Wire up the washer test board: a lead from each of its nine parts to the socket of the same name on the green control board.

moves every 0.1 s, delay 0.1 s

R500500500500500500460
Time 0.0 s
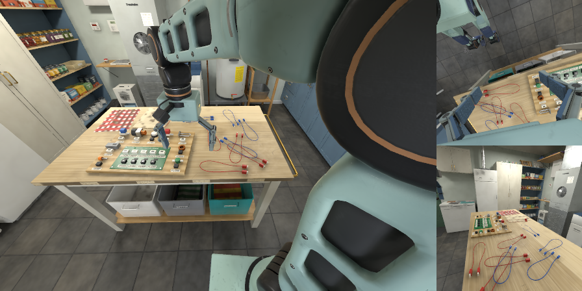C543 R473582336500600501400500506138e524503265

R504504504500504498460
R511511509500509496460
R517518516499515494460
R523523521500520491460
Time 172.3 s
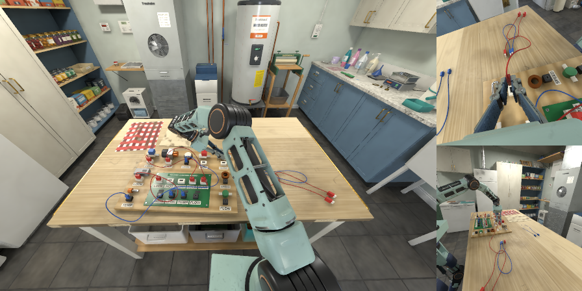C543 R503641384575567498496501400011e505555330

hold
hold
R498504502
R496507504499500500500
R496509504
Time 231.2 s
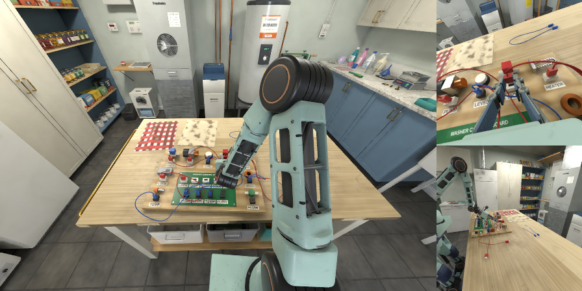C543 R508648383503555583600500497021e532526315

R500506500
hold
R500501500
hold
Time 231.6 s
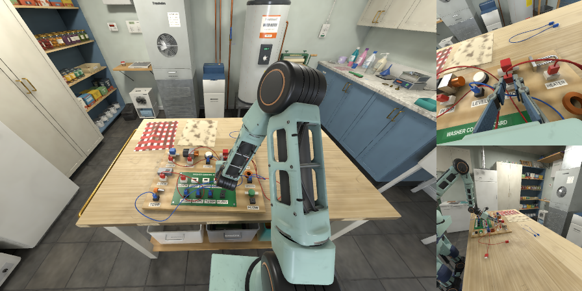C543 R508650383503555583600500497021e531528317

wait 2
R500502500
R500503500
R500504500
hold
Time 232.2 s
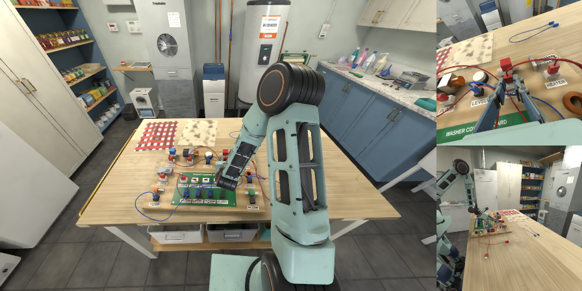C543 R508651383503555584600500497021e531529318

R500503501
R500503501
R500503500
hold
R500504501
R500504502
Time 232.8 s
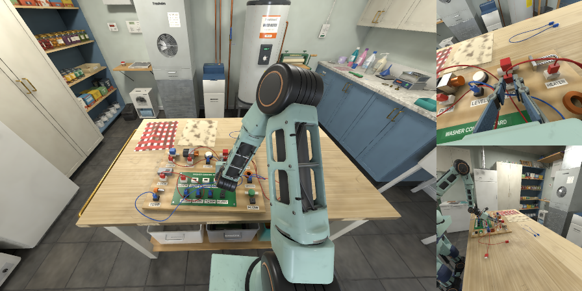C543 R508651383503554584600500497021e531529318

R501503501
hold
hold
R501504500
hold
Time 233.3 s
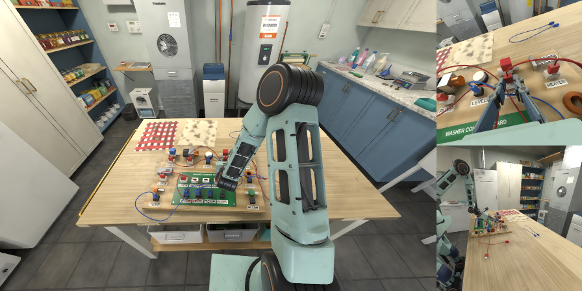C543 R508651383503555584600500497021e531529318

R500503499
hold
R499504500
hold
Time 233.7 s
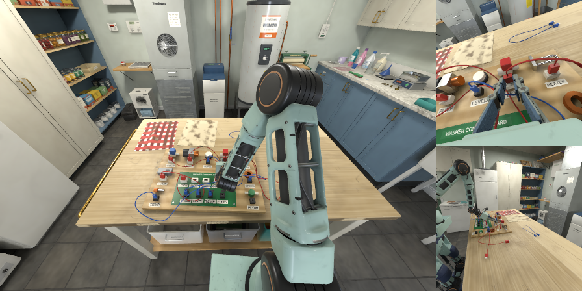C543 R508651383503554584600500497021e531530318

hold
R499504501
R498504502
R499504503
R500503503
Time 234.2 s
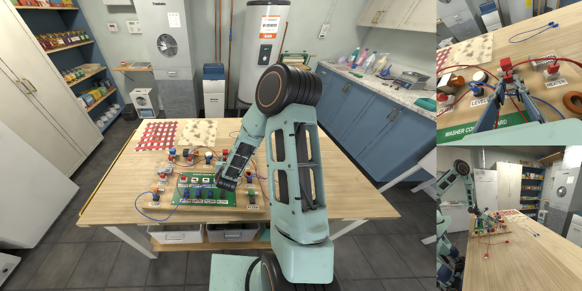C543 R507651383503554584600500496021e531530319

hold
R500503504
R501503504
R502503504
R503503503
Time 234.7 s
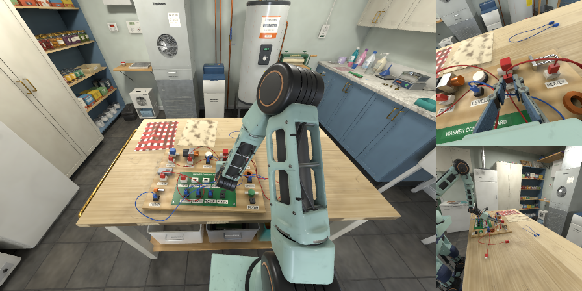C543 R508651383503555583600500497021e531529318

hold
hold
R503503501
R504503501
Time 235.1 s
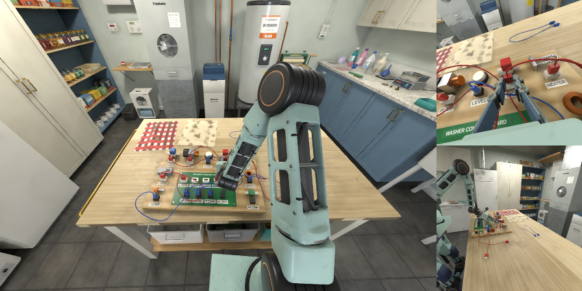C543 R508651383502555583600500497021e532529318

R504504500
R503504499
hold
R502503498
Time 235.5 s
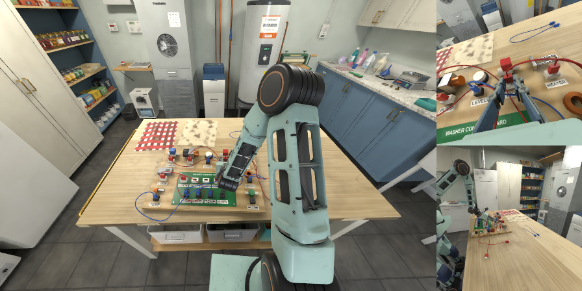C543 R508651383502554584600500497021e532530318

R502504497
R501504497
R500504498
R499504497
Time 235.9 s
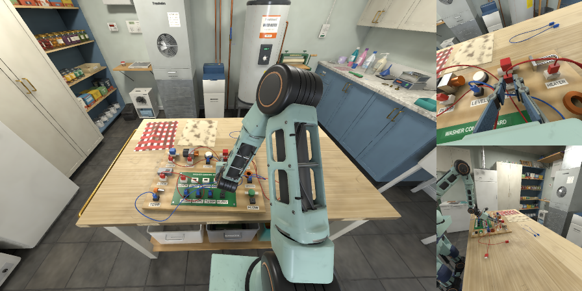C543 R508651383502554584600500497021e531530319

hold
R498505498
R497504498
R497504499
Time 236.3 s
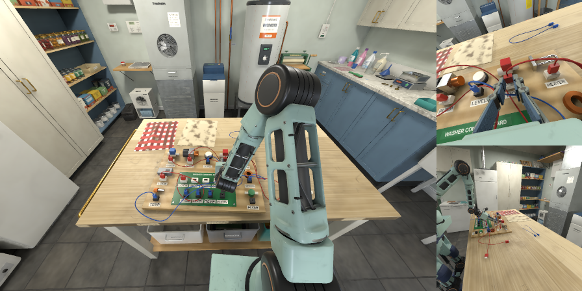C543 R507651383503554584600500496021e531530319

R496504499
R496504500
R496504502
hold
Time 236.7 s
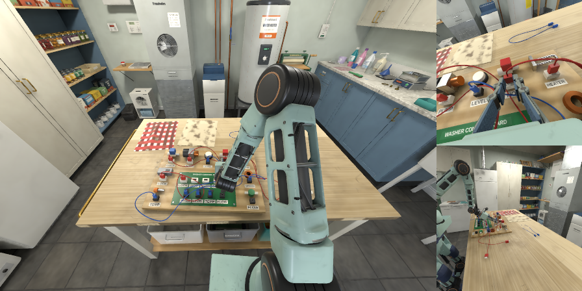C543 R507651383504554584600499496021e530530319

R496504503
R496504504
R497504505
R497503505
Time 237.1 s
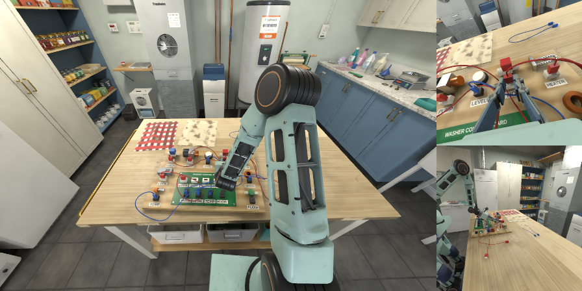C543 R507651383504555584600499496021e530530319

R498503505
R499503503500500500500
R500503502
R501503501500501500500
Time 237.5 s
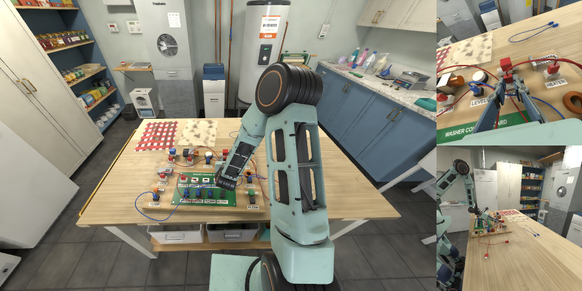C543 R507651383504555583600499496021e531529318

R501503500
R502503499
hold
R502503498499500500500
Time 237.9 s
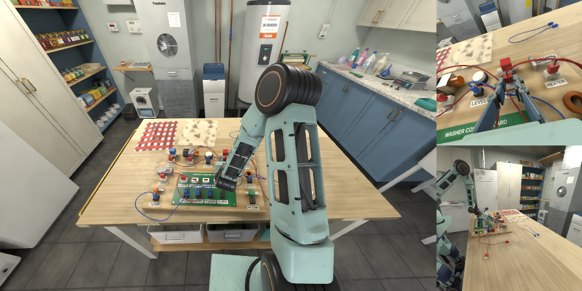C543 R508651383504554584600500496021e531529318

R502504499
R502504499499500500500
R503504498
R504504498
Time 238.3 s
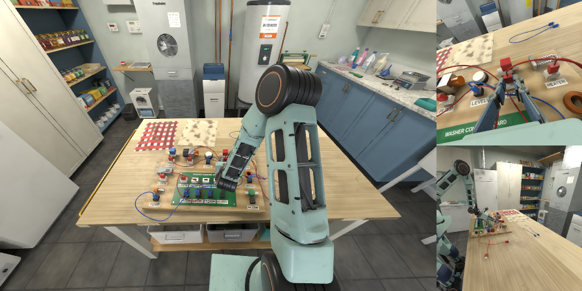C543 R508651383503554584600500497021e531530319

R504504497
hold
R505504496
R506504495
R506505494
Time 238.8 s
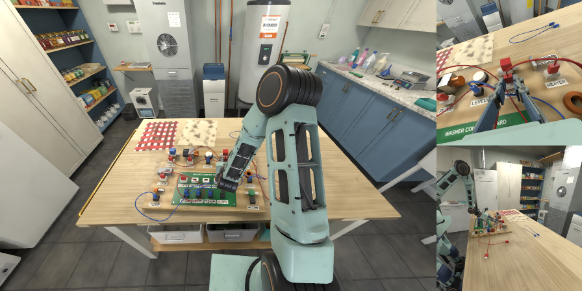C543 R508651383502553584600500497021e532530319

R505505493
hold
R503505495498500500500
R502504497498499500500
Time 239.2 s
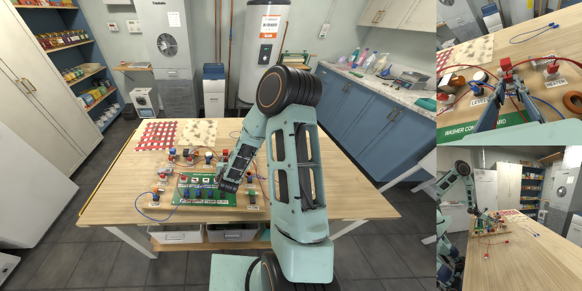C543 R508651382502553585600501497021e532530319

R501503499498499499500
R500502500498498499500
R500502501
R499503501
